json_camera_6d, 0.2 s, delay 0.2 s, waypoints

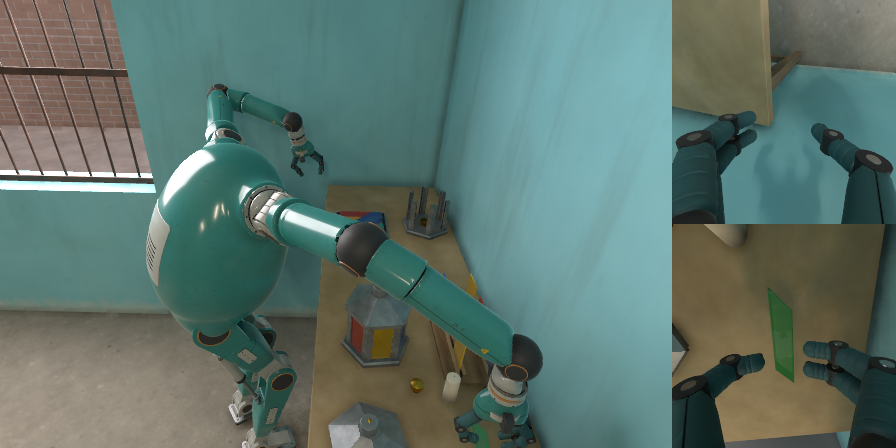R 287 412 777, -1 85 52, 100 5 -7, 37, tips 0 -28 130, 12 26 131, -12 27 131. L -103 -212 1656, 23 67 70, -97 17 16, 60, tips 0 39 145, 12 -38 147, -12 -38 147. Base. Camera 1627, 2 -85 -53
{"right": {"position": [0.287, 0.412, 0.777], "rotation": [0.089, -0.518, 0.851, 0.996, 0.054, -0.071], "gripper": 0.037, "thumb": [0.000, -0.028, 0.130], "index": [0.012, 0.026, 0.131], "middle": [-0.012, 0.027, 0.131]}, "left": {"position": [-0.103, -0.212, 1.656], "rotation": [0.016, 0.720, -0.694, -0.972, 0.173, 0.157], "gripper": 0.060, "thumb": [0.000, 0.039, 0.145], "index": [0.012, -0.038, 0.147], "middle": [-0.012, -0.038, 0.147]}, "base": [0.000, 0.000, 0.000]}

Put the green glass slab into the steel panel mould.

{"right": {"position": [0.287, 0.417, 0.779], "rotation": [0.073, -0.519, 0.851, 0.997, 0.047, -0.057], "gripper": 0.038, "thumb": [0.000, -0.027, 0.130], "index": [0.012, 0.027, 0.131], "middle": [-0.012, 0.026, 0.130]}, "left": {"position": [-0.103, -0.212, 1.656], "rotation": [0.017, 0.715, -0.699, -0.974, 0.171, 0.152], "gripper": 0.060, "thumb": [0.000, 0.039, 0.145], "index": [0.012, -0.039, 0.146], "middle": [-0.012, -0.039, 0.146]}, "base": [0.000, 0.000, 0.000]}
